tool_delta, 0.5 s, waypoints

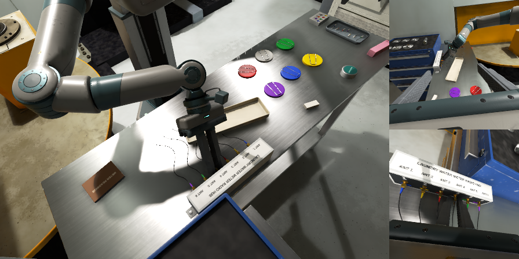R 0 570 235, 19 73 -65, -75 -32 -58, 15. L 299 307 615, -72 38 -58, -64 -5 77, 128. Camera 600, -8 84 54, 100 10 0

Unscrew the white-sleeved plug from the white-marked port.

R501502497593500576500 L500500501500500500500
